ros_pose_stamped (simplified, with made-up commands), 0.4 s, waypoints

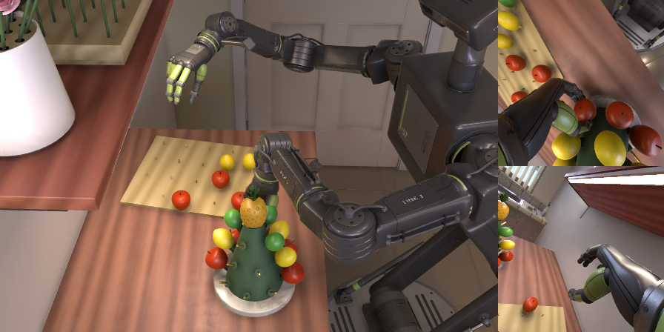R 612 -200 295, 38 43 -82, 53 63 57, 58, tips 15 10 124, 23 83 126, 6 83 126, -10 41 66, -22 39 59. L 467 55 65, 28 65 -71, 2 73 68, 40, tips 15 -17 124, 24 -73 125, 6 -73 125, -10 -42 56, -22 -42 51. Base. Camera 623 878 1015, -11 -74 -66, -99 17 -2
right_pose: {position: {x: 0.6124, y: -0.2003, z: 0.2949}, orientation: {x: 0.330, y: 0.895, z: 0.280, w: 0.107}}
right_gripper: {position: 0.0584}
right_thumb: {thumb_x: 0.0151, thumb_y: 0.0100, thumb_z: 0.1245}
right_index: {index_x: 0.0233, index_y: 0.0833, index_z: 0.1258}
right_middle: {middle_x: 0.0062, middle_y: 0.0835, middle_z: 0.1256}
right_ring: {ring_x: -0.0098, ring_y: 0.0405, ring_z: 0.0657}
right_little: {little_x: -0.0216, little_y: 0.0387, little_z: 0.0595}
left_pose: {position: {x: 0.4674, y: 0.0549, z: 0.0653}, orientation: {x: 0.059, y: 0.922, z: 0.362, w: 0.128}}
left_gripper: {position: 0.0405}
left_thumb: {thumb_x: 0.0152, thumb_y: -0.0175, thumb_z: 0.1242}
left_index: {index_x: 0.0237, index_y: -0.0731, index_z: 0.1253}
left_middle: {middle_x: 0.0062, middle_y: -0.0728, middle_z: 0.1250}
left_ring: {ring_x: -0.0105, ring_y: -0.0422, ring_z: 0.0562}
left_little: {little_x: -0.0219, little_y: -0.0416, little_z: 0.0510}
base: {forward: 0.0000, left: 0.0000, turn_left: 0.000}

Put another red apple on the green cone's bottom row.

right_pose: {position: {x: 0.6127, y: -0.2008, z: 0.2952}, orientation: {x: 0.330, y: 0.895, z: 0.280, w: 0.106}}
right_gripper: {position: 0.0587}
right_thumb: {thumb_x: 0.0150, thumb_y: 0.0096, thumb_z: 0.1245}
right_index: {index_x: 0.0234, index_y: 0.0840, index_z: 0.1257}
right_middle: {middle_x: 0.0062, middle_y: 0.0841, middle_z: 0.1256}
right_ring: {ring_x: -0.0099, ring_y: 0.0408, ring_z: 0.0649}
right_little: {little_x: -0.0212, little_y: 0.0392, little_z: 0.0592}
left_pose: {position: {x: 0.4667, y: 0.0530, z: 0.0666}, orientation: {x: 0.059, y: 0.924, z: 0.357, w: 0.127}}
left_gripper: {position: 0.0451}
left_thumb: {thumb_x: 0.0150, thumb_y: -0.0137, thumb_z: 0.1245}
left_index: {index_x: 0.0238, index_y: -0.0762, index_z: 0.1256}
left_middle: {middle_x: 0.0062, middle_y: -0.0760, middle_z: 0.1256}
left_ring: {ring_x: -0.0102, ring_y: -0.0421, ring_z: 0.0563}
left_little: {little_x: -0.0212, little_y: -0.0408, little_z: 0.0516}
base: {forward: 0.0000, left: 0.0001, turn_left: 0.000}
